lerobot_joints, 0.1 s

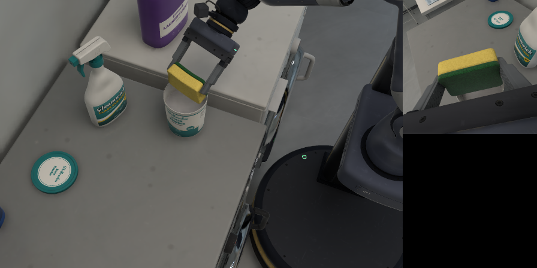R joints 98 32 85 61 66 -110, 167 -507 1039, 77 -26 -58, -30 -95 2, 83. Torso joints 473. Camera 749 -275 1892, -47 -16 -87, -36 93 2
{"j1.pos": 98.2, "j2.pos": 32.4, "j3.pos": 85.3, "j4.pos": 61.0, "j5.pos": 66.3, "j6.pos": -110.0, "grip.pos": 75, "t1.pos": 473.4}

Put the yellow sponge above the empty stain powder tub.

{"j1.pos": 98.4, "j2.pos": 32.5, "j3.pos": 85.3, "j4.pos": 60.8, "j5.pos": 66.3, "j6.pos": -109.1, "grip.pos": 75, "t1.pos": 473.4}
